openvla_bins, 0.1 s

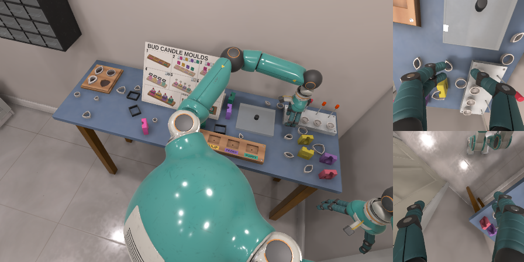R 435 283 689, -3 56 83, -53 -71 46, 126, tips 0 -75 146, 12 74 147, -12 74 147. L 417 -58 1042, -2 56 83, 17 -82 55, 45, tips 0 32 146, 12 -31 146, -12 -31 147. Base. Camera 929, 3 -56 -83

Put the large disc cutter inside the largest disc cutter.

128 128 128 128 128 128 255 128 128 128 128 128 128 128 128 128 138 128 130 129 107 97 91 128 128 128 128 128 128 128 128 128 128 128 128
